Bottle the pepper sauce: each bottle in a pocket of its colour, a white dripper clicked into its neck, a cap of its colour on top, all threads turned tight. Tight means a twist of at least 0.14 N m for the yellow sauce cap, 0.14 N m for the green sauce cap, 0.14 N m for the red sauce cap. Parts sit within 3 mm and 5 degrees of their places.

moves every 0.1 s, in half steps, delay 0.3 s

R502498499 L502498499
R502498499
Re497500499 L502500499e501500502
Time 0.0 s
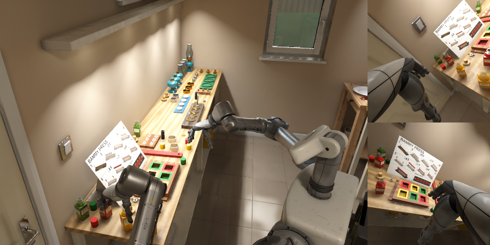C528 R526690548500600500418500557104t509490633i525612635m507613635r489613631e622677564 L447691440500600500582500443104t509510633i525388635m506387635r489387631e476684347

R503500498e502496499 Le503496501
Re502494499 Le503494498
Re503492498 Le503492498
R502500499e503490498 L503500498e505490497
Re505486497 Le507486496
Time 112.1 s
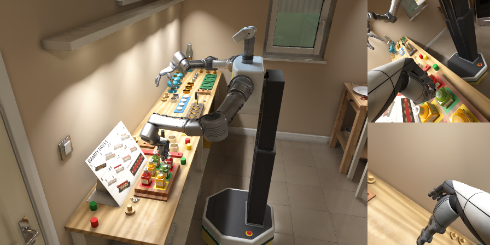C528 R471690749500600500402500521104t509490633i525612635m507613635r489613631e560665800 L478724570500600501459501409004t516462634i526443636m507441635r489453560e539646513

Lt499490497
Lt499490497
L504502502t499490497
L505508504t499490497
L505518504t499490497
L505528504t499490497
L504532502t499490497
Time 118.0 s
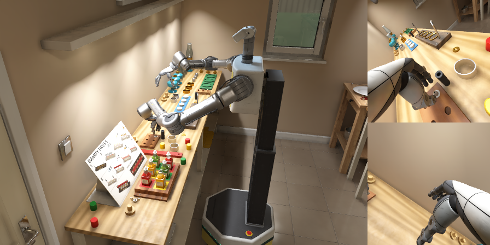C528 R471690749500600500402500521104t509490633i525612635m507613635r489613631e561665800 L456751686500600500458500409031t515473634i526426635m507426635r489457571e493686594

L500524500m500505500
L502530499t500497500i500504500m500505500
L502528496t500497500i500504500m500505500
L503518498i500504500m500505500
Lt500497500i500504500m500505500
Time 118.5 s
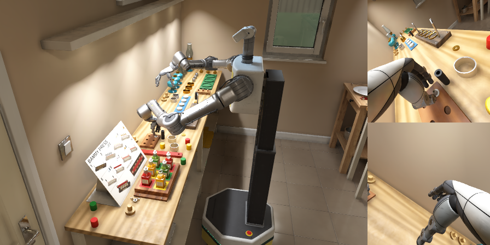C528 R471690749500600500402500521104t509490633i525612635m507613635r489613631e561665800 L456754686500600500458500409025t515471634i526429635m507430635r489457571e494687596

Lt500497500i500504500m500505500
L501498497t500497500i500504500m500505500
Lt500497501i500504501m500505500
Lt500499500i500504500m500501499
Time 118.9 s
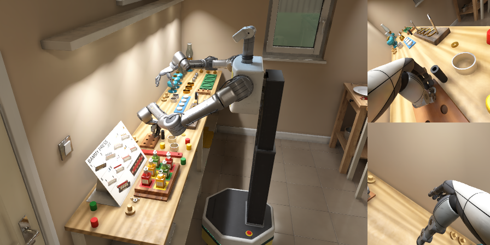C528 R471690749500600500402500521104t509490633i525612635m507613635r489613631e561665800 L456758686500600500458500409015t516467634i526434635m507437635r489457571e495689597

Lt500501500i500505500
Li500507499
L503496498
L502484496t501494499i499502499m499502500r500500499
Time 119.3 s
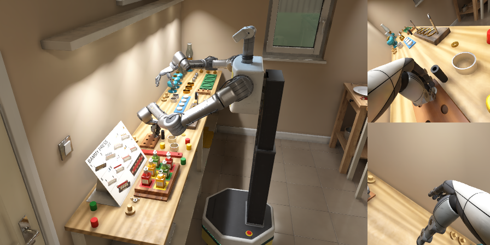C528 R471690749500600500402500521104t509490633i525612635m507613635r489613631e561665800 L456758686500600500458500409010t516465634i526439636m507440636r489457571e495689597

L501468494t501489498i499501499m499504499r500500497
L503440489t501491498i499500499m500503499e485470479
L505416481502500499500t500493498i499504498r500500497
L504400457t500497499r500500497
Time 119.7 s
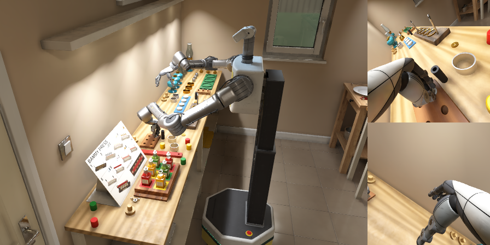C528 R471690749500600500402500521104t509490633i525612635m507613635r489613631e561665800 L456756686500600500458499409008t516466634i526442636m507440635r489457571e494688596

L507398435t500495498i498507497m500501499r500500497
L510406414499496498500t500493498i498507497m500502499r500500497
L510418399499494498500t500491498r500499497
L511434389501494497500t500490497i498508497m499502499r500499497
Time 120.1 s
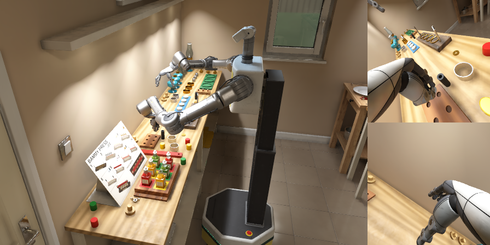C528 R471690749500600500402500521104t509490633i525612635m507613635r489613631e561665800 L456742682500600500458500409005t516463634i526440636m507443634r489457567e492682588

L510446383501494497500t500489497m499503499r500499497e527462403
L511458378499492498500t500489497
L511466378499492498500t500489497i498510497r500499498
L511478385499494498500t500489497
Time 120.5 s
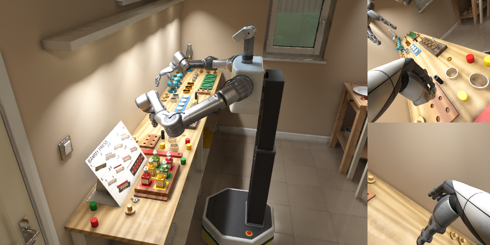C528 R471690749500600500402500521104t509490633i525612635m507613635r489613631e561665800 L458723659499600500462500408004t516462634i525440635m506444633r489456563e496671562

L509486400t499489496i498511496r500498499
L507494428499498498500t499488497i498511496m500502500
L507498454t499488497
L503500479t499488496
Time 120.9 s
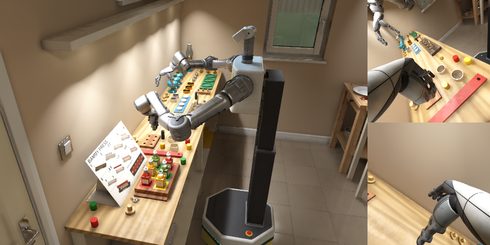C528 R471690749500600500402500521104t509490633i525612635m507613635r489613631e561665800 L460717635499600500467500406003t517462634i526440636m506446633r489455561e505665543

L503498493t499488496i497511496
Lt499488496
Lt499489496
Lt498489496
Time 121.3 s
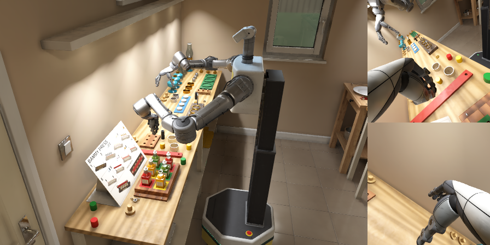C528 R471690749500600500402500521104t509490633i525612635m507613635r489613631e561665800 L460717626500600500467500406002t517461634i527440636m506447633r489453560e508664540

Lt498489496
Lt498488496
L502498503t498488496
Lt498488496
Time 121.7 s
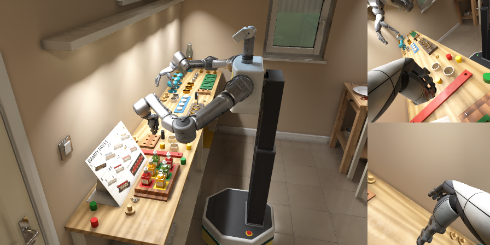C528 R471690749500600500402500521104t509490633i525612635m507613635r489613631e561665800 L460716626500600500467500406002t517462634i526441636m506447633r489453560e508664540

Lt498488496
Lt498488496
Lt498488496
Lt498488496i497512495 B500503504
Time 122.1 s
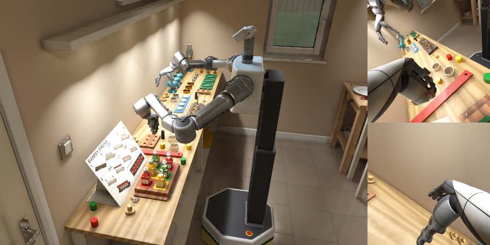C528 R471690749500600500402500521104t509490633i525612635m507613635r489613631e561665800 L460716627500600500467500406002t517462634i526441636m506447633r489453560e508664540

Lt497488496 B498515515
Lt497488497m501500500 B495530530
Lt497488496 B491544543
Lt497488496i497511496 B489553553
Lt497488496 B489556556
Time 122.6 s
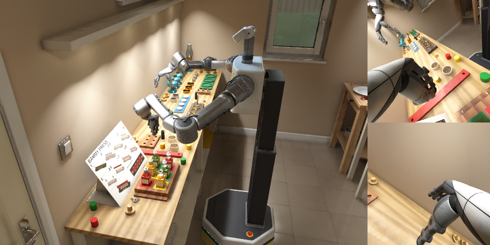C528 R467691739500600499401500517104t509490633i525612635m506613635r489613631e554665792 L461716617500600499471499404002t517462634i527441636m506447633r489453560e512664529

Lt497490497i497510496m500499500 B490553553
Lt496493498i497509497m500498501 B491545545
Lt496493498 B494532533
Lt496492498 B497516517
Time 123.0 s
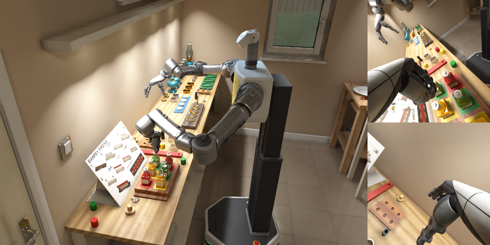C528 R456689688500600501400500501104t509490633i525612635m507613635r489613631e534665758 L470717566500600500487501401002t517462634i527441636m507446633r489453560e534664492

Lt496492497
Lt496492497
Lt496492497
Lt496492497
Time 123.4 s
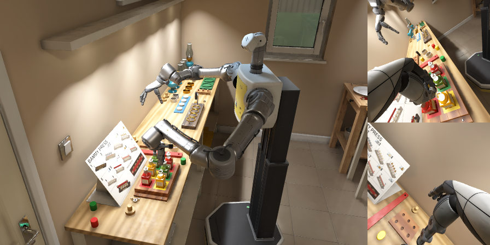C528 R454690671500600501400500495104t509490633i525612635m507613635r489613631e528665745 L476716550500600500493500400003t516462634i526441636m507446634r489453560e543664479

L505500490t496492497
Lt496492498
Lt496492498
Lt496492498
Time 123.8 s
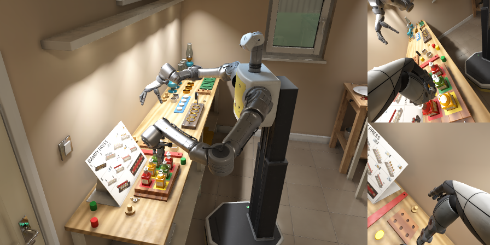C528 R454690672500600500400500495104t509490633i525612635m506613635r489613631e527665745 L475716551500600500493500400003t516462634i526441636m507446634r489453560e544664479

Lt496492497
Lt496492497
L502502499502500499500t496492497
L499514498503500493500t496492498
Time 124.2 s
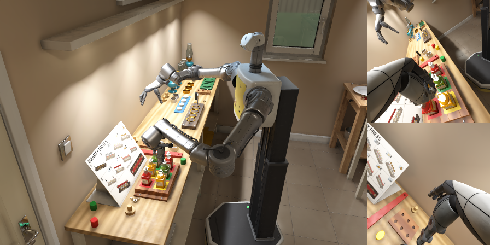C528 R454690672500600500400500495104t509490633i525612635m506613635r489613631e527665745 L475716551500600500493500400003t516463634i526441636m507446634r489453560e544664479

L496532498504500491500t496492498
L492550498504500491500t496492498
L494560499504500491500t496492497
L499554498t496492497
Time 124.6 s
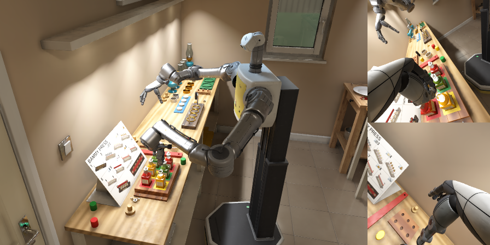C528 R454690672500600500400500495104t509490633i525612635m506613635r489613631e527665745 L475719551503600501493501400003t516463634i526441636m507446634r489453560e543665480

L502542499t496492497
L503526501t496492498i498509496
L504528500500500500500t501488497i498507497m500501500
Lt501486496
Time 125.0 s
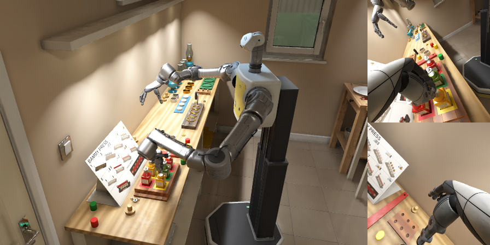C528 R454690672500600500400500495104t509490633i525612635m506613635r489613631e527665745 L474730551508600504493504400003t516463634i526442636m507446633r489453560e541672484

L501526497t501485496m500501500
Lt501485496
Lt501485496i498507497
R497496502 L503524498t501491498i499505499
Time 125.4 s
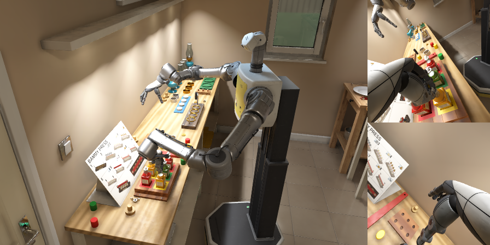C528 R454690672500600500400500495104t509490633i525612635m507613635r489613631e527665744 L474730551508600504493504400002t516463634i526442635m507447632r489453560e541672485

R491488508500498500500 L503516498t500498500i500501500m500501500
R480482522500488500500 L502510499t500501500i499500500m500499500
R464482544500466500500 L503506501t500501500i500499500
R454488562500448500500 L503504501t500502500i500499500m500498500
R450492571498440501500 L503500501i500498500m500498500
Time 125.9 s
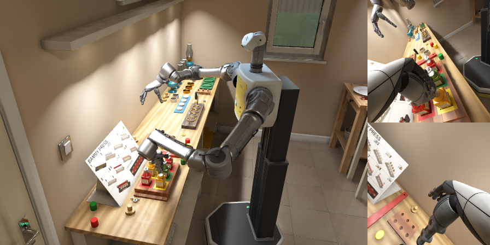C528 R453688673500600500400500493104t509490633i525612635m507613635r489613631e528664746 L474730551508600504493504400003t516463634i527441636m507447632r489453560e541672484

R452496567498444501500 L504494502499500503500t499505500i500495500m500495501
R463496551499464503500 L502482503t498509500i500488499m500486502r500502504
R477496531499484503500 L506468510t498513500i499486500m500483503r500501505
R492496514 L513456532t498512500i499487500m500483502r500501506
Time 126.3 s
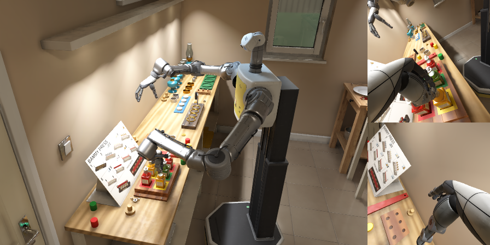C528 R445687684501600500407501462104t509490633i525612635m507613635r489613631e532658751 L474730551509600504493504400005t516464634i526440636m507446632r489453560e541672484

L524454561t498510500i499489500m500486501r500501506
L533464595500500504500t498509500i500490500m500488500r500501505e477498516
L539476617501500506500t499507500i500492500m500491500r500502504e473506524
R500500500 L541488627501500509500t499504500
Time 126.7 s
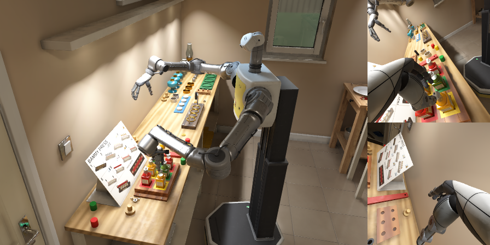C528 R438686692500600500415500447104t509490633i525612635m506613635r489613631e533656752 L474724554508600503493504400034t514477634i526426635m507428635r489455565e541670483

L541498627499500510500t500501500
L543504626500500512500t500498500m500499500
L546506627501500513500
L546510627501500516500
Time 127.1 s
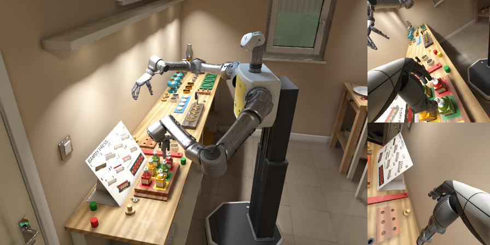C528 R439686692500600500415500447104t509490633i525612635m506613635r489613631e533656752 L482719577504600503492503400054t513486634i525416635m507416635r489457571e536671488

L546514627501500516500
L543516626501500516500
L543520626501500516500
L542524625501500516500
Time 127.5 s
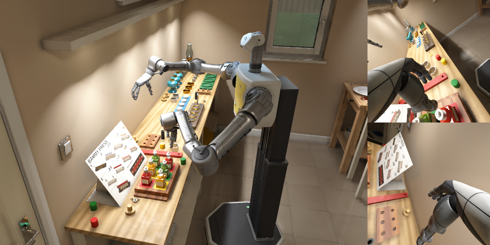C528 R438687692500600500415500447104t509490633i525612635m506613635r489613631e533656752 L492721607493600502492501400053t513484634i525415635m507415635r489457571e526682505

L543530622502500515500
L543536622501500513500
L541544618500500512500
L537552613501500509500e517554612
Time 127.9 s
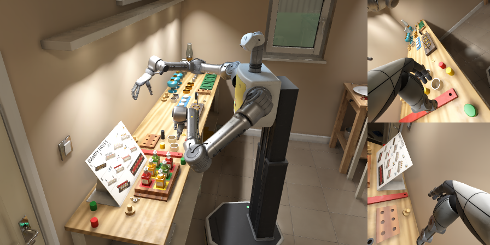C528 R438687692500600500415500447104t509490633i525612635m506613635r489613631e533656752 L500725634483598501492500400053t513484634i525415635m507415635r489457571e522694527

L537562604501500509500
L529570585
L522570562
L513558532
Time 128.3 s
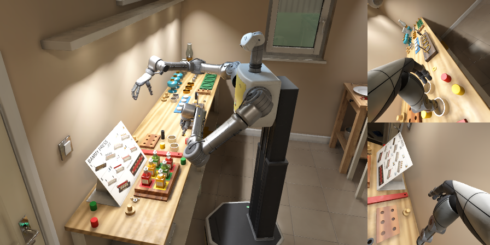C528 R438687692500600500415500447104t509490633i525612635m506613635r489613631e533656751 L507733656477597502492500400053t513484634i525415635m507415635r489457571e523702545

L506540510
L503520501
hold
L501500497
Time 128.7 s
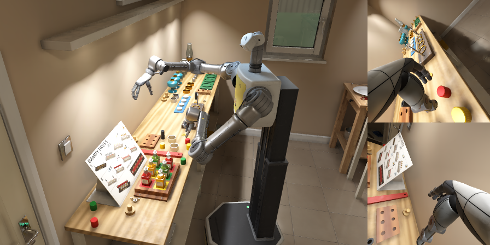C528 R438687692500600500415500447104t509490633i525612635m506613635r489613631e532656751 L512748670474597501492499400053t513484634i525415635m507415635r489457571e530710559

L501500497
hold
hold
R505496497 L502500496
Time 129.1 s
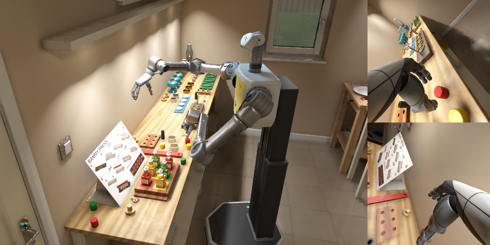C528 R438687692500600500415500447104t509490633i525612635m506613635r489613631e532656751 L512749670474597502492500400053t513484634i525415635m507415635r489457571e530711559

R506494494 L501500494
hold
hold
hold
Le480480498
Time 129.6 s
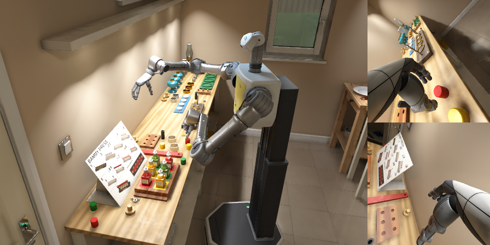C528 R439686692500600500415500447104t509490633i525612635m506613635r489613631e532656751 L512750670474597502492500400053t513484634i525415635m507415635r489457571e530711558

R503498498 Le450448491
Le429422492
Le426412499
Le432408504
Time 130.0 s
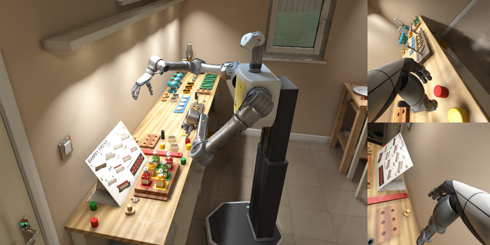C528 R439686692500600500415500447104t509490633i525612635m506613635r489613631e533656751 L512750670474597502492500400053t513484634i525415635m507415635r489457571e526706557

Le439408512
Le448408518
Le454408524
Le461412529
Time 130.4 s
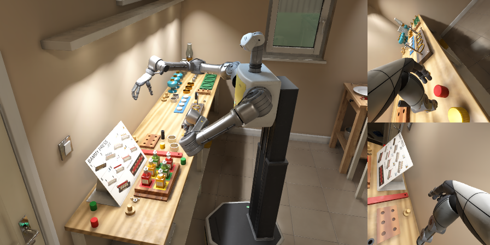C528 R439686692500600500415500447104t509490633i525612635m506613635r489613631e533656752 L512750670474596502492500400053t513484634i525415635m507415635r489457571e512688558

Le476440522
hold
hold
hold
